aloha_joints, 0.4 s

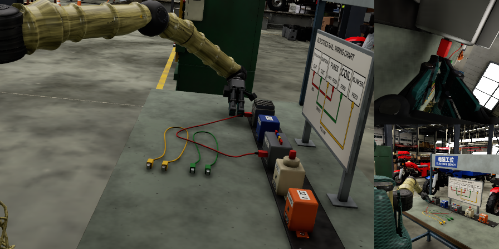R joints 98 19 -21 40 -27 -108 44, 718 -695 46, -89 -27 -38, -35 -13 93, 7. Torso joints 585. Camera -773 -1000 477, 90 29 -32, 34 -94 9
[1.713, 0.339, -0.373, 0.707, -0.475, -1.892, 0.769, 0.06, 0.585]

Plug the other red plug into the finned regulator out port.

[1.703, 0.350, -0.374, 0.678, -0.479, -1.883, 0.759, 0.00, 0.585]
